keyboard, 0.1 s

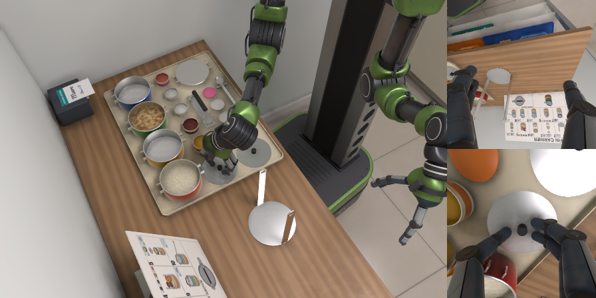R -59 1117 640, 0 100 0, 90 0 -43, 29, tips 0 -24 145, 12 22 146, -12 22 146. L 365 936 405, -42 91 -8, 19 0 -98, 126, tips 0 75 145, 12 -74 147, -12 -74 147. Base. Camera 1139, -3 85 53, 100 4 0

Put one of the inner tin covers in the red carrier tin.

R> r2 x3 thumb 0 3 1 index 0 -4 0 middle 0 -4 0
